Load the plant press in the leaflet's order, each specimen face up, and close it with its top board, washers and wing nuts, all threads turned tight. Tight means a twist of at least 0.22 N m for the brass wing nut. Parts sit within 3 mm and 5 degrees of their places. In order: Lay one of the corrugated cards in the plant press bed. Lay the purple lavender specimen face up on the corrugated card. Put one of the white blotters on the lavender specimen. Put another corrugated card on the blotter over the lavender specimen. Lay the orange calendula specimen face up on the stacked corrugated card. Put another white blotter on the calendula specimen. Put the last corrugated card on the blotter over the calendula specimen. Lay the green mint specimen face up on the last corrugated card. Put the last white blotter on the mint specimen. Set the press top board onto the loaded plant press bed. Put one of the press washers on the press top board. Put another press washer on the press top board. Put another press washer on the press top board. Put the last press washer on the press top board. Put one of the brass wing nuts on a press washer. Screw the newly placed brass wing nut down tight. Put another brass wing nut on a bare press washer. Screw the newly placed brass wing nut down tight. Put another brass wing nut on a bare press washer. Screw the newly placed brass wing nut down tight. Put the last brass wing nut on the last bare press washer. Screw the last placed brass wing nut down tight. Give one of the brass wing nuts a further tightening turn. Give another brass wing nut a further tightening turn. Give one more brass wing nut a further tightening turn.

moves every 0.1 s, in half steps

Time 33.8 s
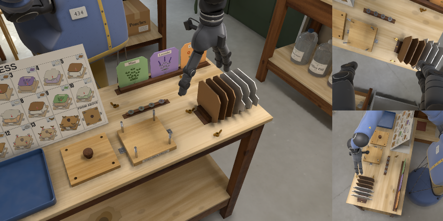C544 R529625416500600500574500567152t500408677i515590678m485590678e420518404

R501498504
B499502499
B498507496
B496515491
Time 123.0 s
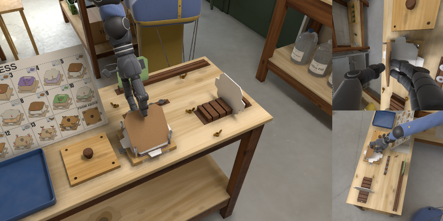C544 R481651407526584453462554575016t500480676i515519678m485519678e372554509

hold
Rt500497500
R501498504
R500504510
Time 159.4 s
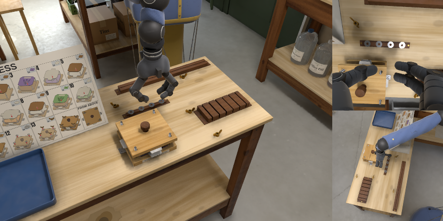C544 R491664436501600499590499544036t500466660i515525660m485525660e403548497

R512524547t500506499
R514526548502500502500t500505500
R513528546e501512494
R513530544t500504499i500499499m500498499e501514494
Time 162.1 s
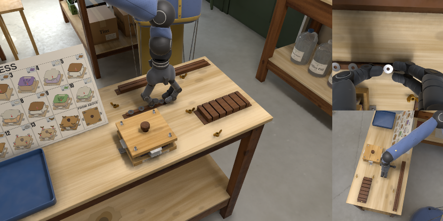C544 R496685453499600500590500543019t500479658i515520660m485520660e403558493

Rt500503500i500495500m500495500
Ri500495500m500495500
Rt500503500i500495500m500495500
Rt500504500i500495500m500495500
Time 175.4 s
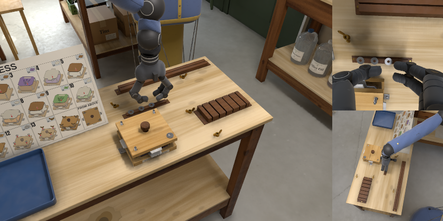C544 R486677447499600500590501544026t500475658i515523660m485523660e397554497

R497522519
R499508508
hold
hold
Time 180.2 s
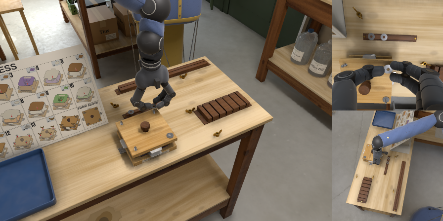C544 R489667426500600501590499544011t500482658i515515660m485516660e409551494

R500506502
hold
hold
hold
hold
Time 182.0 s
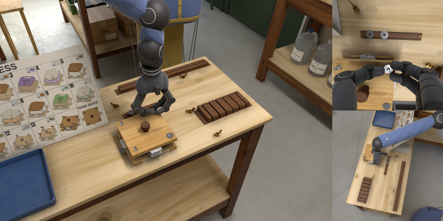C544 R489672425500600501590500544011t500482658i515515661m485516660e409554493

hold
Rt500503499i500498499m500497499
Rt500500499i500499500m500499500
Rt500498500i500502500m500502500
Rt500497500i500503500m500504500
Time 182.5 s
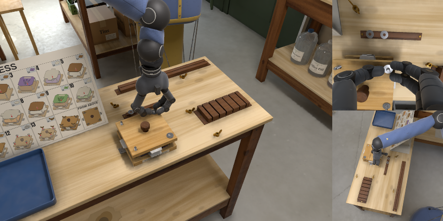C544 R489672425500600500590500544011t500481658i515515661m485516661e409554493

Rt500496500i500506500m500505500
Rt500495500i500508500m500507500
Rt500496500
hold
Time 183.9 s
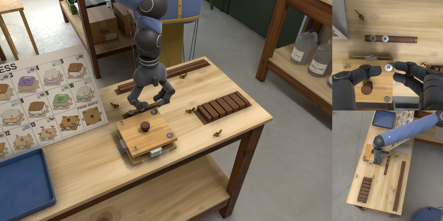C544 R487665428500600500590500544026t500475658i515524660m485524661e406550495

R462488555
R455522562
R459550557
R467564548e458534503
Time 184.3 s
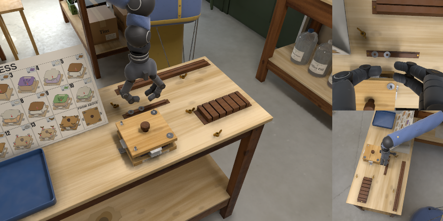C544 R478671439500600500590500544026t500475658i515524660m485524661e394551499

R481560533
R491544520
R496524511
hold
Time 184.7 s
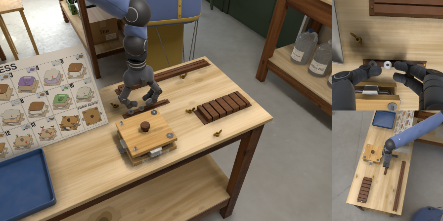C544 R476679443500600500590500544026t500475658i515524660m485524661e390556499

hold
hold
hold
R502498502
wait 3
R503502504
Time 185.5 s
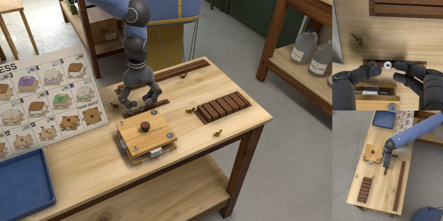C544 R476679443500600500590500544026t500475658i515524660m485524661e390556499

R503508504
R500516502
R500522502
R500520502
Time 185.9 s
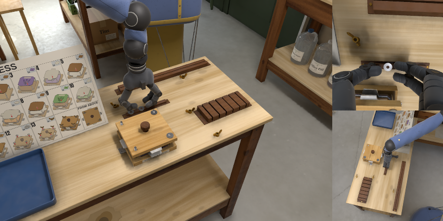C544 R476683443500600501590500544026t500475658i515524660m485524661e390558498

R502514502
R502506502
R503504504
hold
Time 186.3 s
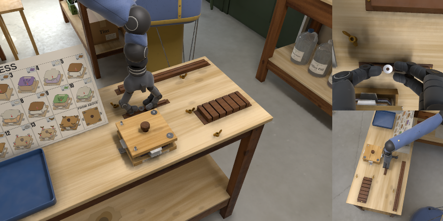C544 R476685443500600500590500544026t500475658i515524660m485524661e390560497

hold
hold
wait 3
Rt500499501
Rt500502501i500498500m500497499
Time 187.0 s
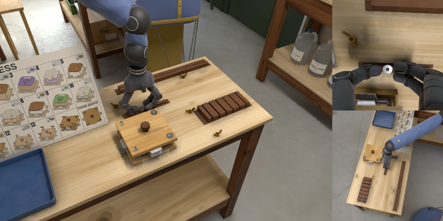C544 R476686443500600500590500544026t500475658i515524660m485524661e390560497

Rt500504501i500495501m500494500
Rt500504500
Rt500503500i500495500m500495500
Rt500503500i500494499m500494499
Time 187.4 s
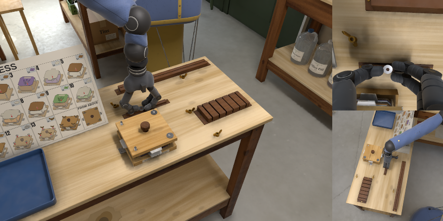C544 R476685443500600500590500544017t500479658i515519660m485518660e390560497

Ri500494500m500495500
Rt500503501i500495500m500495500
Rt500498500i500495500m500495500
Ri500495500m500495500
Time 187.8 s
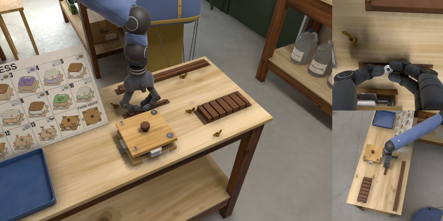C544 R476685443500600500590500544009t500481658i515512660m485512660e390560497

Ri500494499m500494499
Rt500501500i500499499m500499499
Rt500504500i500499499m500499499
Rt500505499
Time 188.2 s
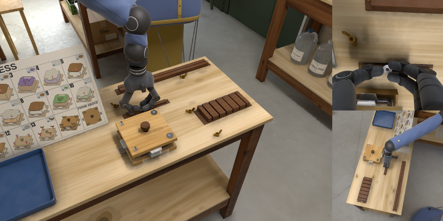C544 R476685443500600500590500544008t500480658i515511660m485510660e390560497

Rt500505499i500498499m500498499
hold
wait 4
R502498502
R502496502
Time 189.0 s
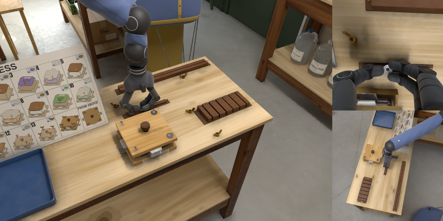C544 R476685443500600500590500544008t500481658i515511660m485511660e390560497

R502488502
R502478502e501490504
R501458494e505480505
R502440486e505472507
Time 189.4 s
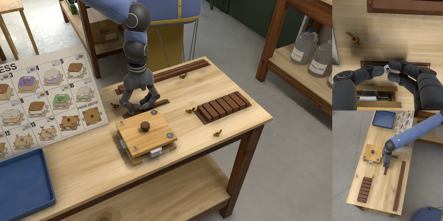C544 R476682442500600500590500544007t500481659i515511661m485511661e390557498

R503422467e513468506
R502418451e525466504
R503420431
R503428417
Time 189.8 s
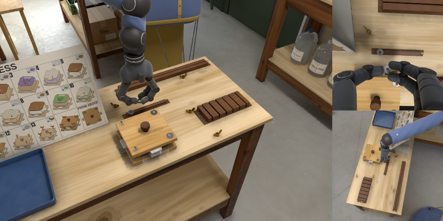C544 R476666432501600500590499544007t500481659i515511661m485511661e394550499

R503440406
R502448400e574490480
R504464398e585498476
R505474394e595510473
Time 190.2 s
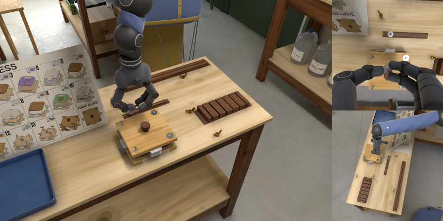C544 R476655411501600501590499544007t500481659i515511661m485511661e409547496

R503494394e602530465
R501512394e607546463
R502534413
R503548431
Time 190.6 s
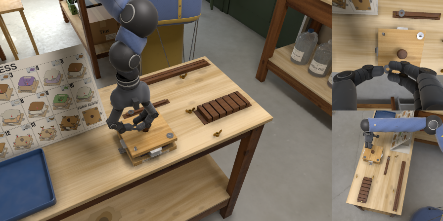C544 R476657390501600502590498544007t500481659i515511661m485511661e429554489

R501552457
R499546478
R499532494
R500516500
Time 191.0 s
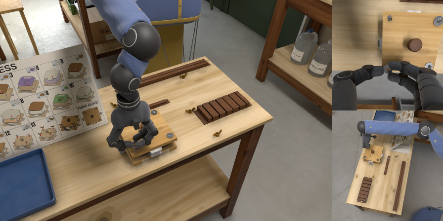C544 R476667383500600501590499544007t500481659i515511661m485511661e435562486

R503506504
hold
hold
hold
hold
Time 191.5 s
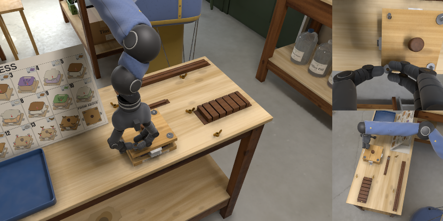C544 R476668383500600500590500544007t500481659i515511661m485511661e435563486

hold
hold
R499496504
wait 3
Rt500505498i500496498m500496498
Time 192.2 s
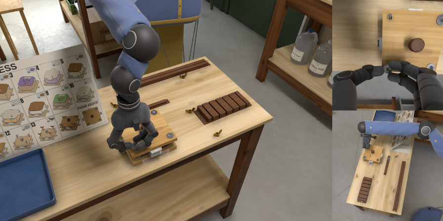C544 R476668383500600500590500544007t500481659i515511661m485511661e434562486

R501500504500500502500t500507497i500494497m500495497
R499502504499500504500
R499504504499500504500t500508496m500494497
R499504504499500504500
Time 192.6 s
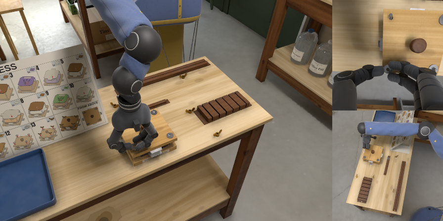C544 R476669383498600500590502544007t500481659i515511661m485511661e435563486

R501506504
R503508504
R503510504
R500498502
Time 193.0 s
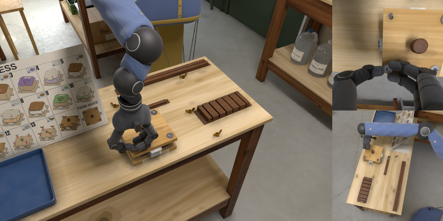C544 R476670383497600500590503544006t500482659i515511660m485510660e436563485

R500496502t500505498i500496499m500496499
hold
hold
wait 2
R503494504
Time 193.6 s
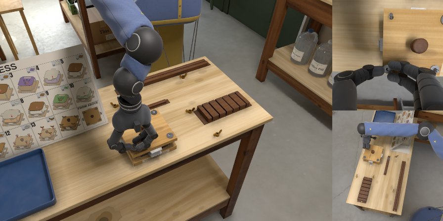C544 R475670383497600500590503544006t500482659i515510661m485510661e436563485

R503492506
R503490506498500500500
R503490504
R501492504
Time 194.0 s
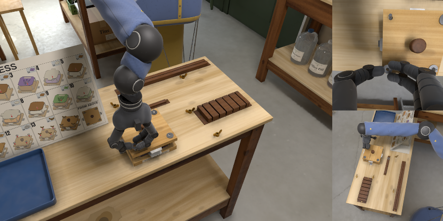C544 R476669383497600499590503544006t500482659i515510661m485510661e435562486

hold
hold
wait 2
R503498504
R503500504
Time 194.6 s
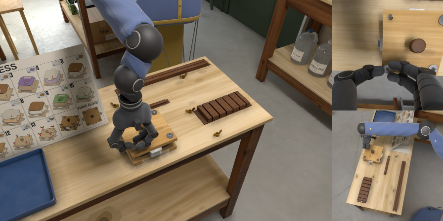C544 R476669383497600499590503544006t500482659i515510661m485510661e435562486

R502502502502500498500
R502504502
R502506502
R503506504
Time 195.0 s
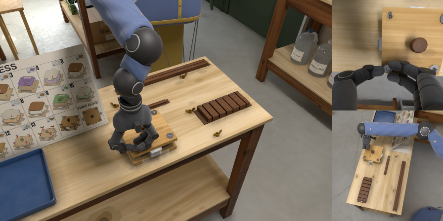C544 R476670383498600500590502544006t500482659i515510661m485510661e435564485

R503506504
R501506504
R501506504
R501504504
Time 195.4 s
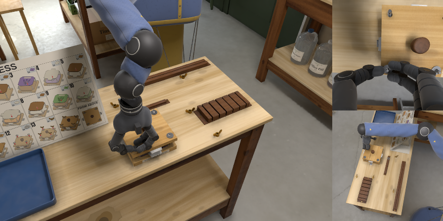C544 R476672383498600500590502544006t500482659i515510661m485510661e435565485

hold
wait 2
Rt500503498i500498498m500498498
R500498502t500499499i500504499m500504499
Rt500495499i500511499m500511499
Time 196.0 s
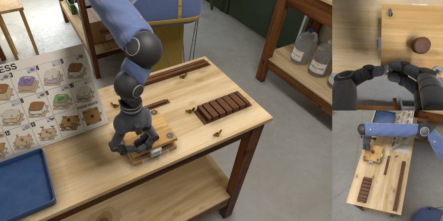C544 R476673383498600500590502544007t500482658i515512660m485511660e435565485

Rt500493500i500512500m500513500
Ri500511500m500511500
Ri500505500m500505500
hold
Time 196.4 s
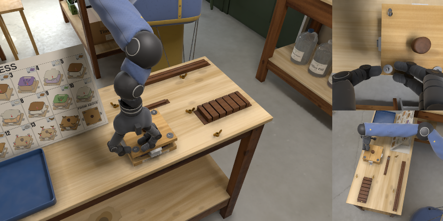C544 R476673383498600500590502544026t500475659i515524660m485523660e435565485

hold
R501496504
hold
R501488504
R501480504
R500464510
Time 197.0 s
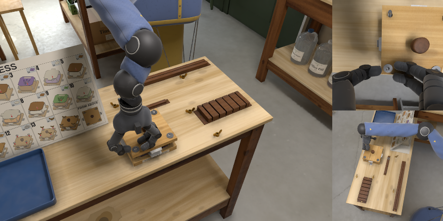C544 R476671383498600500590502544026t500475659i515524660m485523660e435564485

R498446523
R493436546
R489442571
R483460594502500498500e409458527
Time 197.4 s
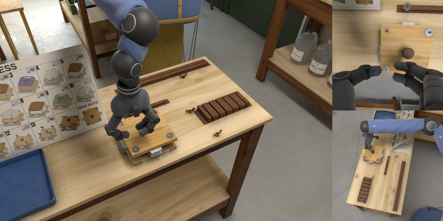C544 R475660392498600499590502544026t500475659i515524660m485523660e424555489

R481484608e398470531
R478506615e397486529
R480522617e401504526
R481536612e410514522
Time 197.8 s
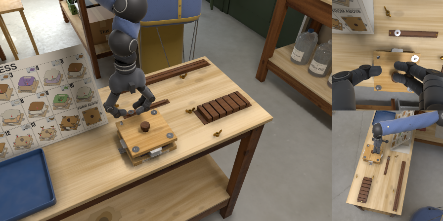C544 R471660414499600499590502544026t500475659i515524660m485523660e402549497

R483550606e422524519
R483560596504500497500e432530515
R486566579
R491562558
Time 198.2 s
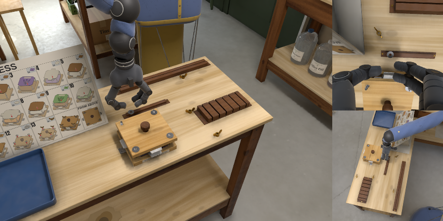C544 R467670431500600499590501544026t500475659i515524660m485523660e387554501

R496548537
R499526518
R501508508
R501500504
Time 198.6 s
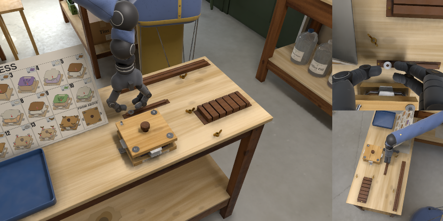C544 R466679438500600500590500544026t500475659i515524660m485523660e384558501

hold
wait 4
R502496502
hold
hold
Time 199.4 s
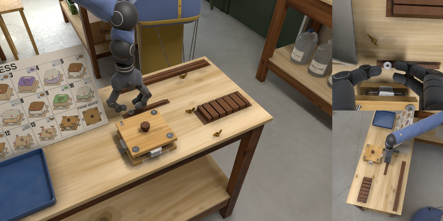C544 R466679438500600500590500544026t500475659i515524660m485523660e384558501

R502498502
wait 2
R500504502
R500514502
R500522502
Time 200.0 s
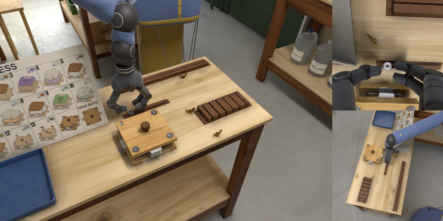C544 R466681438500600500590500544026t500475659i515524660m485523660e384559500

R502522502
R502516502
R502508502498500500500
R500502502
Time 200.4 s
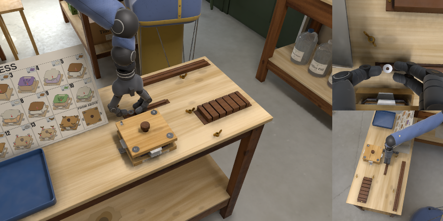C544 R467685437500600500590500544026t500475659i515524660m485523660e385561499

hold
hold
hold
Rt500507500i500495500m500495500
hold
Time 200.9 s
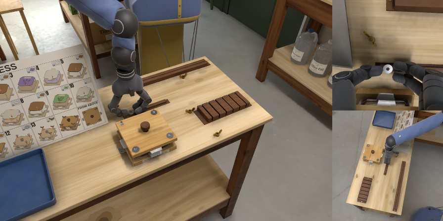C544 R466685437500600500590500544020t500479658i515521660m485521660e384561499

Ri500495500
Ri500495500m500495500
Rt500502500i500495500
Rt500502500i500495500m500495500
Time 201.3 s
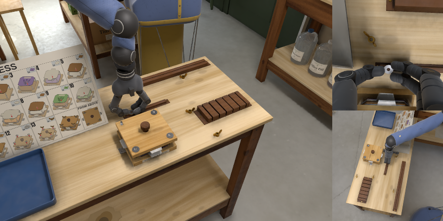C544 R466685437500600500590500544012t500482659i515516660m485516660e384561499

Rt500498500i500499500m500500501
Rt500500499i500499499m500499499
Rt500502498i500498498m500499498
Rt500503499i500497499m500497499
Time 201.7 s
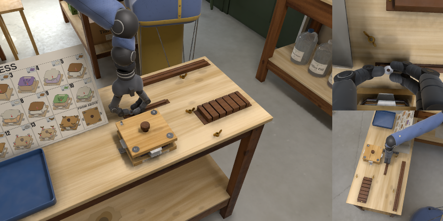C544 R466686437500600500590500544010t500482657i515515659m485515659e384561499

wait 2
Rt500502499
hold
Rt500503499
Ri500498500m500497499
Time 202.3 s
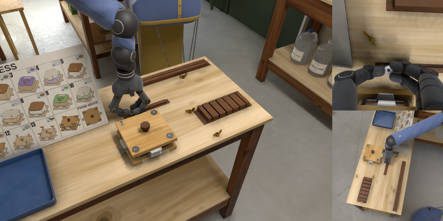C544 R466686437500600500590500544008t500483658i515513659m485515660e384561499

hold
R503496504
R502490502
R502480502e504490501
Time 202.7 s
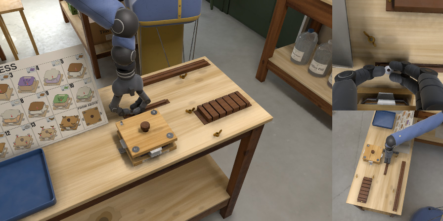C544 R466685437500600500590500544008t500483658i515513660m485515660e384561499

R500464498
R498446490
R498428474
R495418456
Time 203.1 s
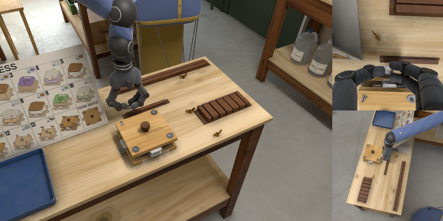C544 R466673434500600500590500544008t500483658i515512660m485515660e385556501

R494422436t500502499e534466499
R491434420
R491460418
R490488425
